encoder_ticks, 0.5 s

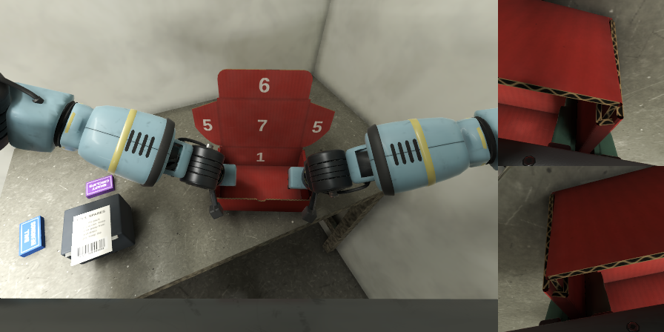R joints 116 31 -124 111 -133 60 -80, 514 -149 29, 47 -1 -88, 2 100 0, 9. L joints 118 19 -126 104 52 -57 103, 525 86 30, 48 -1 -88, 3 100 1, 10. Torso joints 441. Base. Head 0 52. Camera 167 1 546, 62 0 -79, 0 -100 0
3363,2397,639,3307,540,2728,1141,9,3392,2259,610,3236,2635,1394,3222,10,441,0,0,2048,2049,2639

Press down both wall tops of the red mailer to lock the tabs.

3336,2390,633,3280,520,2708,1146,9,3344,2261,631,3208,2612,1389,3199,9,440,0,0,2048,2050,2638
